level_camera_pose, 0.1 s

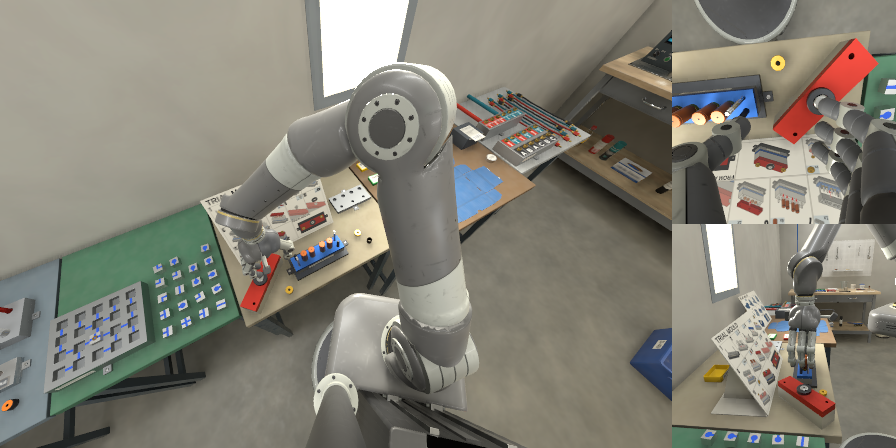R -214 695 282, 1 100 0, -93 1 -35, 77, tips 0 -53 176, 30 47 178, 0 48 178, -30 48 178. Base. Camera 859, 0 85 52, 100 0 0
R447674320501600500407501465077t500500500i500500500m500500500r500500500 B500500500

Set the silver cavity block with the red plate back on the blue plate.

R442677318500600500401500486076t500501500i500501500m500501500r500501500
